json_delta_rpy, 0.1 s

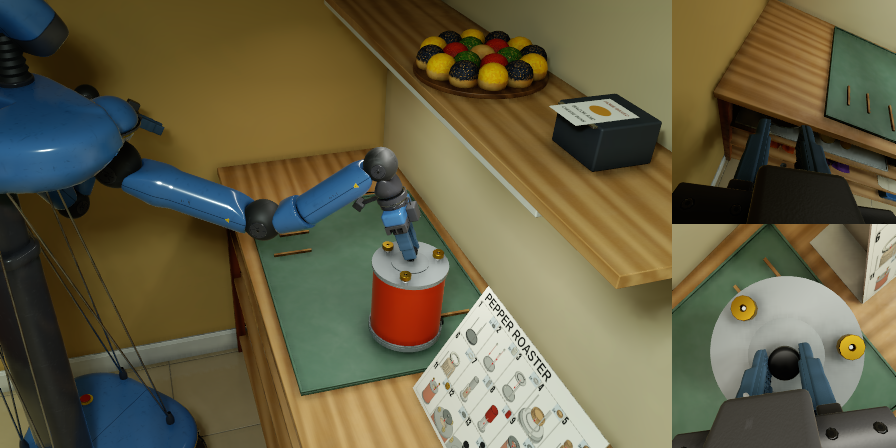R 300 -874 252, 9 -35 -93, -97 -24 0, 30. L 501 53 254, 61 -58 -54, -62 -78 13, 28. Base. Camera -902 -1330 1156, 73 40 -55, 48 -88 1

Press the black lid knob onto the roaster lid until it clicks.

{"right": {"position": {"x": -0.4, "y": 0.0, "z": -2.6}, "grip": 0.16}}
